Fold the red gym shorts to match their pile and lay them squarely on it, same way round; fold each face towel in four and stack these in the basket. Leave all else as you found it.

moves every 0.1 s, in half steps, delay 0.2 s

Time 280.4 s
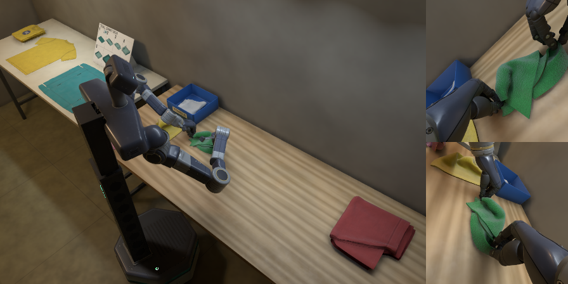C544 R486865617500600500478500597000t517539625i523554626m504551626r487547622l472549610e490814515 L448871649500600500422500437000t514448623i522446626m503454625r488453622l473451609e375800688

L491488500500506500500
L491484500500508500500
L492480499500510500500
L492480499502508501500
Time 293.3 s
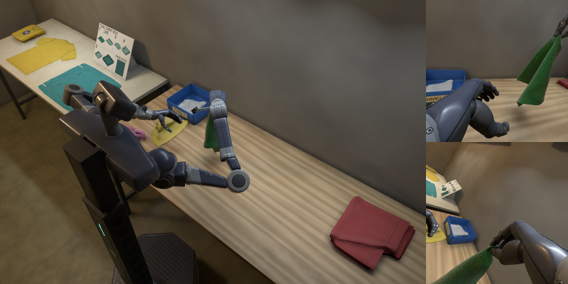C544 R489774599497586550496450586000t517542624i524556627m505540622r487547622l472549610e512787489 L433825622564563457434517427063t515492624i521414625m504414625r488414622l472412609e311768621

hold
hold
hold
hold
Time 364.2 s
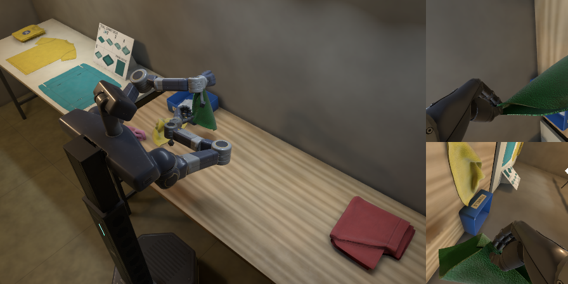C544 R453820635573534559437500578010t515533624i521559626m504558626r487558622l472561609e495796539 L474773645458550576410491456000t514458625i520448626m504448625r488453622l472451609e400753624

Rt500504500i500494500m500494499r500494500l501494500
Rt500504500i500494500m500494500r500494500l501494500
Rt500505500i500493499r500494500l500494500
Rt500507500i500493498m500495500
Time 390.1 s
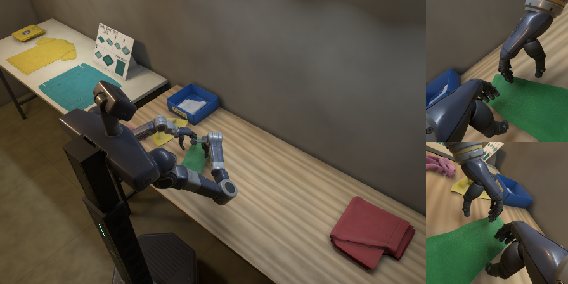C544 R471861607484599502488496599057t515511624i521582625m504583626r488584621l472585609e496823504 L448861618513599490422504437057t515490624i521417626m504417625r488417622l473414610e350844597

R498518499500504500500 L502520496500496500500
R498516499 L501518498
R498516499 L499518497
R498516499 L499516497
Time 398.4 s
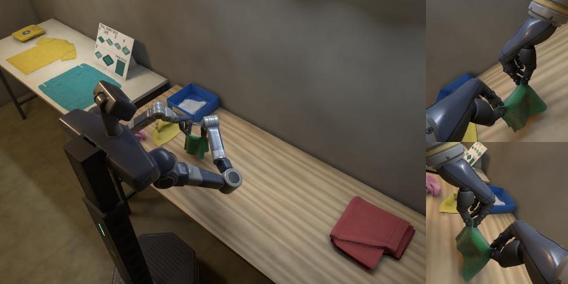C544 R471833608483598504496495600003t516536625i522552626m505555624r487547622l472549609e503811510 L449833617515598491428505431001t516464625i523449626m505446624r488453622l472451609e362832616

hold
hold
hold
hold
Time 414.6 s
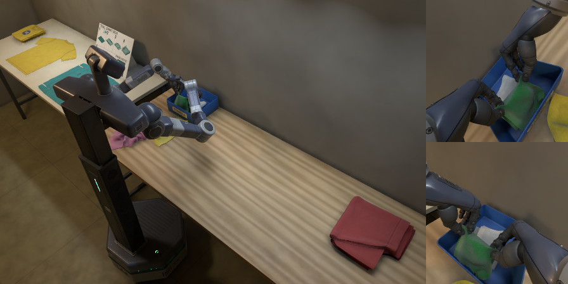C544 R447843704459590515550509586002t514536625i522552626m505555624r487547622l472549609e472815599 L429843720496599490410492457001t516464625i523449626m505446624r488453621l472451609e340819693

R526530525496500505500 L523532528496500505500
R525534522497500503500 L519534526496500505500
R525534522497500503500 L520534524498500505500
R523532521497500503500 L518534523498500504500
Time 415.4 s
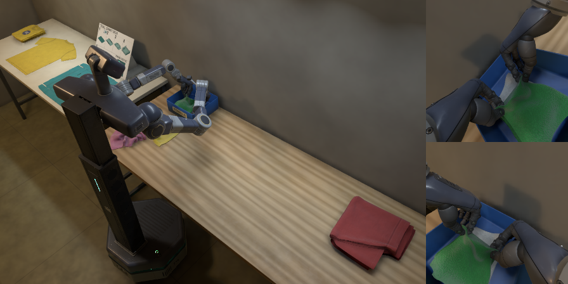C544 R457857715453588508549519585002t514536625i522552626m505555624r487547622l472549609e467813609 L439856731489598483411482458001t516464625i523449626m505446624r488453621l472451609e354813693

R512516508 L506516511499500502500
R507508503500500500500 L501510507
hold
hold
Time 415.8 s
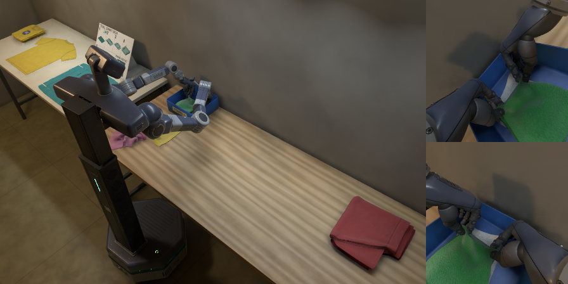C544 R459861717452588507549520585002t514536625i522552626m505555624r487547622l472549609e465812612 L442861733488597481411481458001t516464625i523449626m505446624r488453621l472451609e358811693

hold
hold
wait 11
R502496496t505534484i497480491e503490503 L496498500t502468485i496519491m500506497
Rt503522491i498490496m499499499r500506501l499506501 Lt501479492i497510496m499501499r499494501l499495501
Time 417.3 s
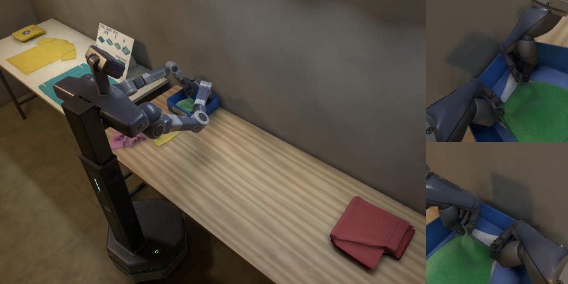C544 R459861717452588507549520585002t514536625i522552626m505555624r487547622l472549609e464812613 L442861733488597481411481458001t516464625i523449626m505446624r488453621l472451609e358811693

R503496497t502504498i499504499m499506501r500512500l499513501 L497498501t499497498i499495500m499494501r500490500l499487501
R502496496t502493499i500512500m499510501r500515501l500515500 L497498501t499507500i499488500m500490501r500486500l500485500
Rt501490500i499508498m500508501r501509499 Lt499510500i499487500m500491501r501491499
Rt500489500i499509498r500508500 L496498498t499510500i499488498r500491500l501494499
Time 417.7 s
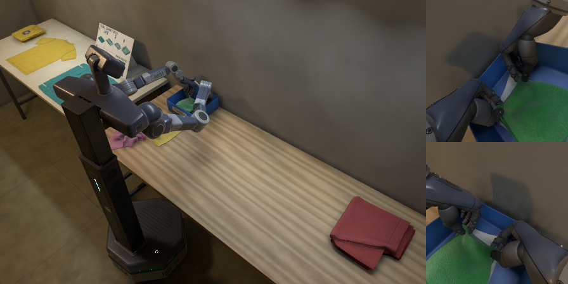C544 R460860717452588507549520585007t515537624i521558626m504560625r487558622l472560610e465811612 L442860734488597481411481458007t515463624i522443626m504440625r487444622l471440610e358810693

Rt500496500i500504499l500504500 Lt500504500i500496499m500498500l501496500
Ri500502500 Li500500499
Ri500499501 Lt500499500i500502500m500501500
hold
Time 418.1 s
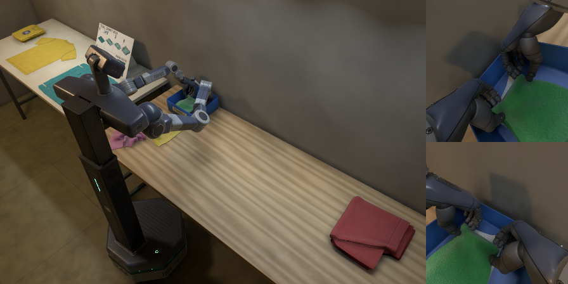C544 R460860717452588507549520585023t515528624i521566625m504565625r487565622l472567610e465811612 L442860734488598481411481458023t515472624i521434625m504434625r488435622l473433609e358810693

Rt500501500i500501500m500499500r500497500l500498500
Rt500506499i500499499m500498499r500495500l500495500
Rt500507499i500498499m500497499
hold
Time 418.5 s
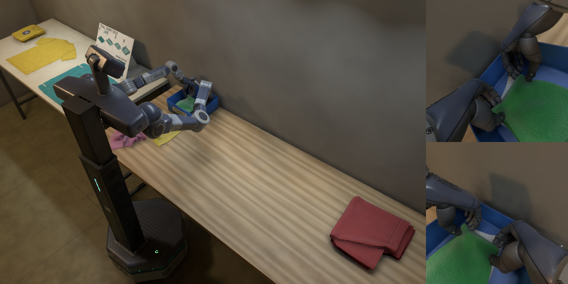C544 R460860717452588507549520585020t515529624i521565625m504564625r487563622l472565610e465811612 L442860734488598481411481458021t515471624i521435625m504435625r488435622l473433609e358810693

Rm500499500
Rt501500500r500499500l501499500
Rt500499500r500498500 L499496497
R496498498t500498501
Rt500497501i500501501
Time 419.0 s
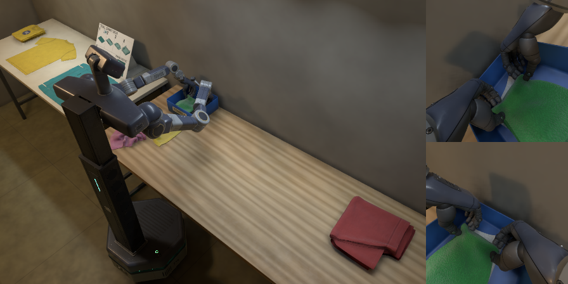C544 R460860717452588507549520585013t516534623i521563625m504562625r487560622l473562610e465811612 L442860734488597481411481458021t515471624i521435625m504435625r488435622l473433609e358810693

L497498497
R499498497t500499500l500499500
Rr500499500
R501492498 L501492498
R502482501 L502482501
R503472503 L503472503
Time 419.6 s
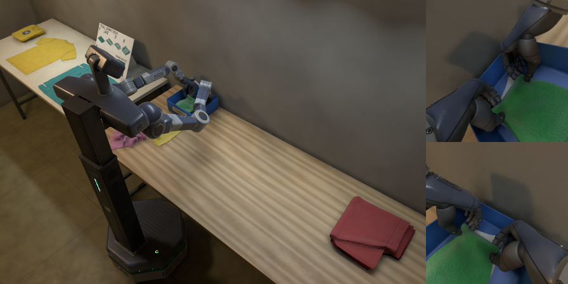C544 R460860717452588507549520585016t515532624i521564626m504562625r487558622l473561610e465811613 L442860734488598481411481458021t515471624i521435625m504435625r488435622l473433609e358810693

R505466504t500497501m500502501r500507500l500506500 L503466503
R504460500503500499500 L502462501503500499500e502480510
R501454494506500496500l500506500 L497456497506500496500e488488512
R499450488508500493500m500501500 L493452492508500493500
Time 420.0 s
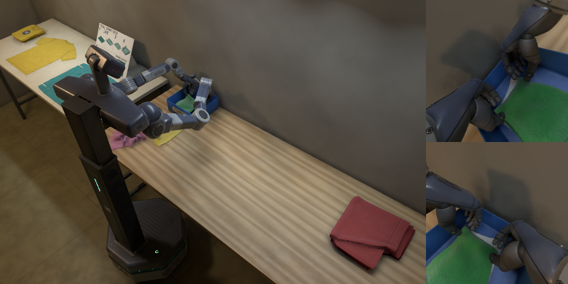C544 R461854719452588507549520585018t515531624i521564626m504563625r487561622l473563610e466808613 L443854735488598482411481458021t515471624i521435625m504435625r488435622l473433609e359807694

R497448483509500491500 L490448489509500491500
R494448480509500491500 L489448486509500491500
R492450479508500493500e521490479 L487450485507500494500
R491454476506500496500 L484454482506500496500
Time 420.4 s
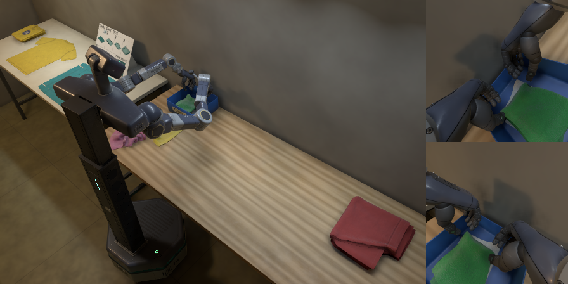C544 R461843716458590512550512586020t515529625i521564626m504565625r487565622l473567610e471808608 L441843734494599488411489457021t515471624i521435625m504435625r488435622l473433609e352808696

R489456471506500496500 L481456478506500496500
R486460467504500495500 L478458475504500495500
R484462467503500497500 L476462474504500495500
R483466468503500497500 L475466473504500495500
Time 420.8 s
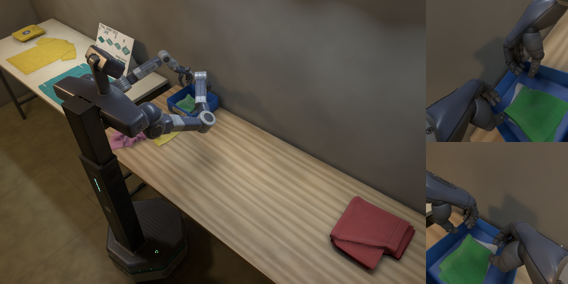C544 R459833711462591517550505586020t515529625i521564626m504565625r487565622l473567610e475807603 L438833730497600493410495456021t515471624i521435625m504435625r488435622l473433609e347809697

R483472468503498497500 L476472474503500497500e479500504
R485478469503498497500 L480476476503500499500
R485482474503500497500 L483480479501500498500
R491486481 L486486483501500498500
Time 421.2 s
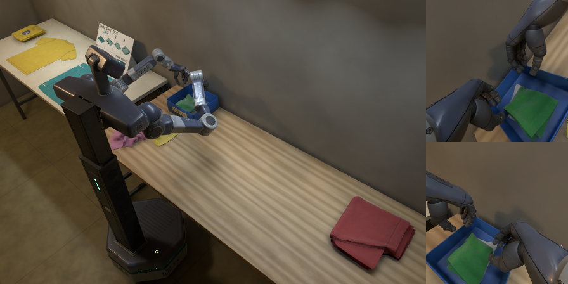C544 R456826704464591520550501587020t515529625i521564626m504565625r487565622l473567610e477807598 L433826725500600496410499456021t515471624i521435625m504435625r488435622l473433609e342810698

hold
R499498497
hold
hold
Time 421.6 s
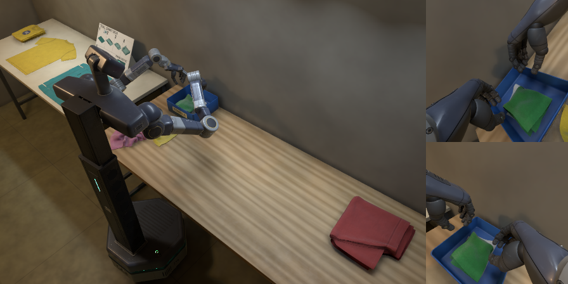C544 R454824701465591521550500586020t515529625i521564626m504565625r487565622l473567610e478807597 L431824722502600497410500456021t515471624i521435625m504435625r488435622l473433609e340811698

B497498499
B488492496
R498496495 B475485492
B464478488
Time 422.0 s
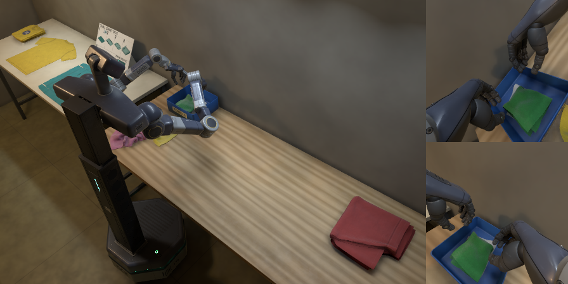C544 R455825701465591520551500586020t515529625i521564626m504565625r487565622l473567610e477807593 L431824722501600497410500456021t515471624i521435625m504435625r488435622l473433609e341811695

B456473485
B452471483
B453471483
B458474485
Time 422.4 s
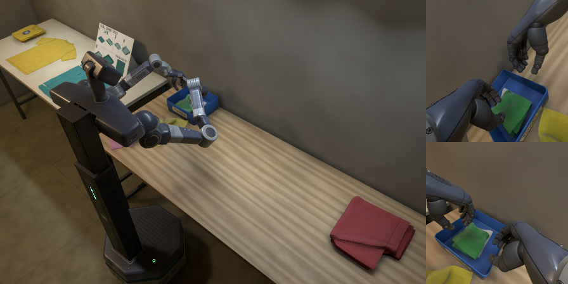C544 R457824676466591522554500584020t515529625i521564626m504565625r487565622l473567610e476807566 L435824698501600497408500460021t515471624i521435625m504435625r488435622l473433609e343811675

B466479489
B477486492
B490494496
hold
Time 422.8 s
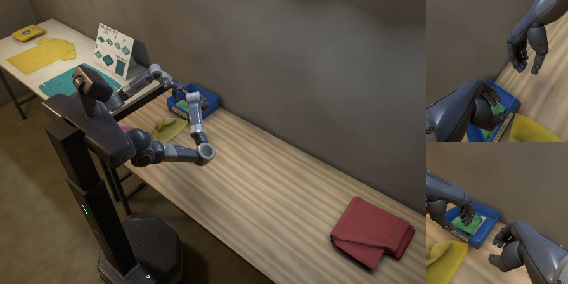C544 R459824651467591524557500582020t515529625i521564626m504565625r487565622l473567610e473807544 L438824674501600497407500464021t515471624i521435625m504435625r488435622l473433609e345811657

hold
hold
hold
hold
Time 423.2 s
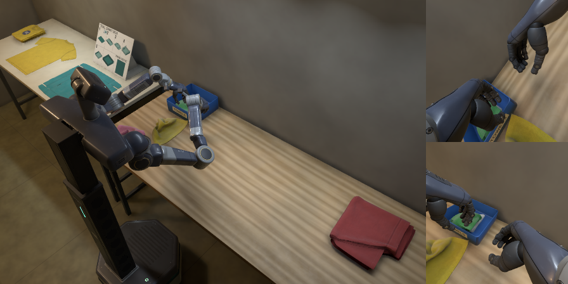C544 R459825651467591523558500582020t515529625i521564626m504565625r487565622l473567610e473807544 L438825674501600496407500464021t515471624i521435625m504435625r488435622l473433609e345811657

hold
hold
hold
hold
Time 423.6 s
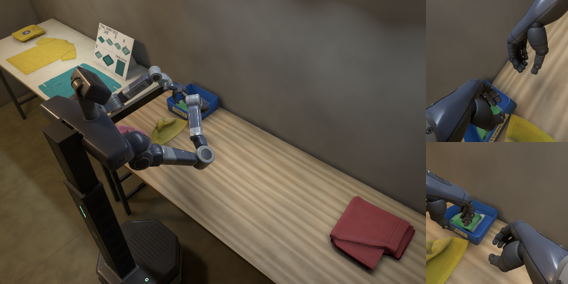C544 R459824650467591524558500582020t515529625i521564626m504565625r487565622l473567610e473807544 L438824673501600497407500464021t515471624i521435625m504435625r488435622l473433609e345811657

R493500492501494498500t500499500i500502500m500501500r500502500l500501500 L497500497500504500500t500503500i500497500m500497500r500497500l500497500
R486502487500490496500t500490500i500510500m500510500r500509500l500509500 L495502496500508500500t500512500i500489500m500488500r500490500l500489500
R482506486498486495500t500487500i500513500m500513500r500510500l500512500 L496504498500510500500t500512500i500488500m500487500r500490500l500488500
R481508485498484495500r500510500l500511499 L496506498501510498500r500490500
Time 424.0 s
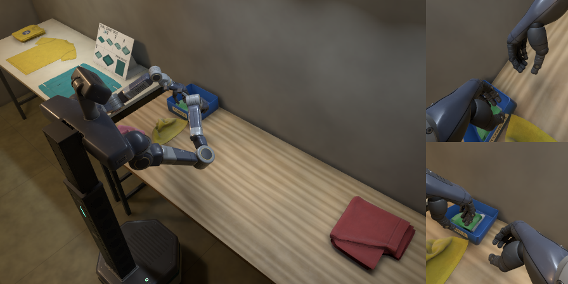C544 R458825649467592523555499583022t515529625i521565626m504565625r487566622l473568610e473808543 L438824673501600497406500466024t515473624i521433625m504434625r487433622l473431610e345811656

R479508484498482495500r500506500 L496506498501512498500r500495500
R475508482499480493500 L495506496502514501500
R472510483499480493500 L495506496502514501500l500499500
R472512483499478493500 L495508496500516500500
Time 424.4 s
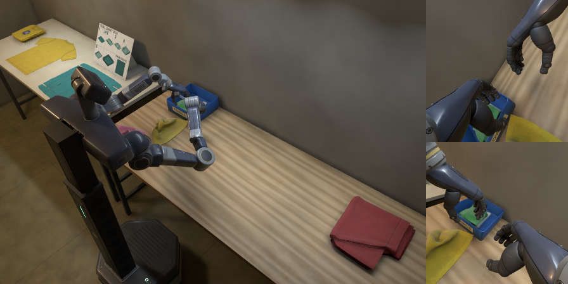C544 R454826646469593517544498590046t515517625i521577626m504578625r487577622l473580609e473809541 L437826673501600497403500475046t515483624i521423625m504422625r487422622l473421610e344812656

R468514483499476493500 L495508498500518500500
R465514484499474493500 L495510498500518500500
R464516486498474490500e502498501 L495510496500518500500
R463518486498472490500e502496501 L494510495500520500500
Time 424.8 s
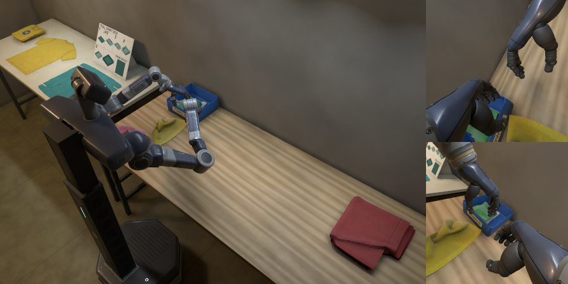C544 R447830642472595511528497596046t515516625i521578626m504578625r487578622l473580609e472811540 L436828672500600497401500487046t515484624i521423625m504422625r487422622l473420610e343813656

R460518487498472490500 L493510497501520498500
R459520488498472490500 L495510498503520499500
R459522488498470490500 L495510496502520501500
R458522490498470490500 L495510496500522500500
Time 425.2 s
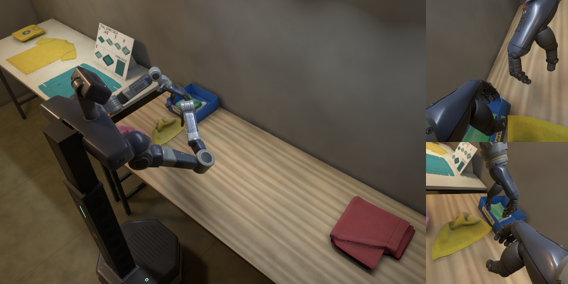C544 R439834640477597504506497600046t515516625i521578626m504578625r487578622l473580609e472811541 L435830672501600498400501502046t515484624i521423625m504422625r487422622l473420610e343813656

R459522493498470490500 L495510496500522500500
R459524493498470490500 L494510495500520500500
R459524495500470491500 L494510495500520500500
R458524496503470493500e493502515 L494510495503520499500
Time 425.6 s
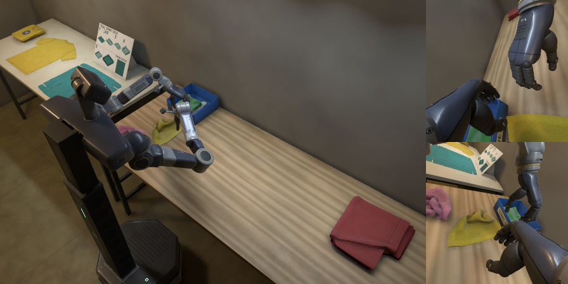C544 R431839638485599498483499598046t515516625i521578626m504578625r487578622l473580609e471811544 L434833672500600498402500519046t515484624i521423625m504422625r487422622l473420610e344813655

R457526498504472495500 L495510498503520499500
R458526501502472495500 L495510498500520500500
R457526503502472495500 L495510496500520500500
R459526504504474495500 L495510496500518500500
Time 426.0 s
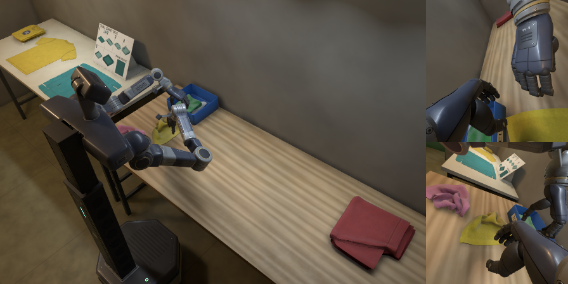C544 R422845637491600497461499592046t515516625i521578626m504578625r487578622l473580609e469812547 L433836671500600499406500534046t515484624i521423625m504422625r487422622l473420610e345813655

R459526504504476495500 L495508496500516500500
R460524506502476495500 L495506496502516501500
R462522507502478496500 L495506496502516501500e505490504
R466522507503480497500 L495506496500514500500
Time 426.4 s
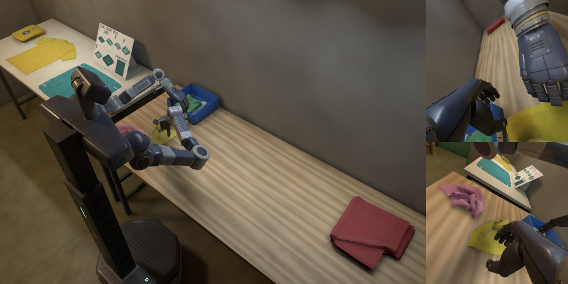C544 R412852639496600498441500581046t515516625i521578626m504578625r487578622l473580609e465814552 L432838671500600499412500548046t515484624i521423625m504422625r487422622l473420610e346812655

R469520506503482497500 L495506498500512500500
R471518507502484496500 L497506497500512500500
R475516506502486496500e488494521 L497504497500510500500
R479512504503488497500 L497502497501508498500
